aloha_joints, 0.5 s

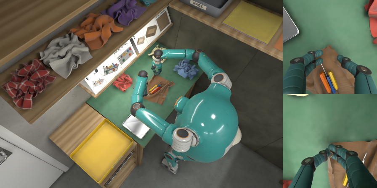R joints 66 53 -55 80 -105 88 34, 531 -267 42, 0 1 -100, -100 -6 0, 0, tips 0 -4 146, 12 4 147, -12 7 147. L joints 86 17 -73 65 -102 84 34, 502 -39 40, 0 0 -100, 87 -50 0, 35, tips 0 27 145, 12 -26 147, -12 -26 147. Torso joints 477. Base. Camera 11 637 1422, 30 -41 -86, -79 -61 1
[1.500, 0.298, -1.275, 1.127, -1.781, 1.466, 0.598, 0.28, 0.000, 0.027, 0.145, 0.012, -0.026, 0.147, -0.012, -0.026, 0.147, 1.148, 0.918, -0.953, 1.401, -1.836, 1.533, 0.596, 0.00, 0.000, -0.004, 0.146, 0.012, 0.004, 0.147, -0.012, 0.007, 0.147, 0.477, 0.000, 0.000, 0.000]

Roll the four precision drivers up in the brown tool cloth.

[1.516, 0.282, -1.297, 1.102, -1.762, 1.451, 0.245, 0.26, 0.000, 0.027, 0.145, 0.012, -0.025, 0.147, -0.012, -0.025, 0.147, 1.148, 0.918, -0.953, 1.401, -1.836, 1.533, 0.596, 0.00, 0.000, 0.012, 0.138, 0.012, -0.007, 0.141, -0.012, -0.006, 0.141, 0.477, 0.000, 0.000, 0.000]
